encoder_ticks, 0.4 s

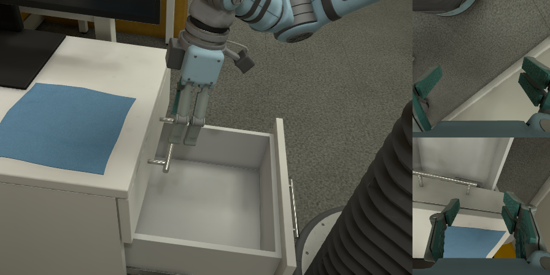R joints 20 42 104 43 -109 40, 404 -395 363, 20 -3 -98, 51 86 8, 72. L joints 12 0 102 0 -114 0, 356 212 241, 0 0 -100, 0 100 0, 120. Torso joints 150. Camera 705 -31 774, -52 -51 -69, -76 64 10
2277,2527,3230,2533,810,2506,72,2182,2048,3214,2048,748,2048,120,150

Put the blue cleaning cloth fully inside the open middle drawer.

2286,2527,3224,2527,818,2516,71,2183,2048,3213,2048,748,2048,120,150
